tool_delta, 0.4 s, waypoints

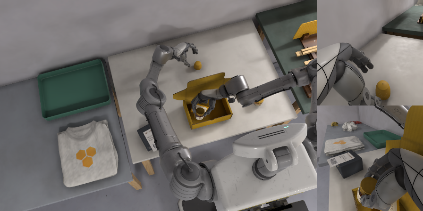R 116 1426 528, -32 78 -53, -91 -10 40, 34, tips 14 25 134, 26 75 136, 6 76 135, -11 46 60. L 90 1468 857, 48 86 -14, -42 9 -90, 65, tips 12 -10 134, 25 -91 136, 7 -92 135, -11 -43 71. Base. Camera 1561, -6 93 37, 100 6 0

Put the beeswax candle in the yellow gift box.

R470497540500500500485t499512497i499495499m501495499r500499501 L497494547509499483492t501495500i500505500m500505500r500500500 B500500500
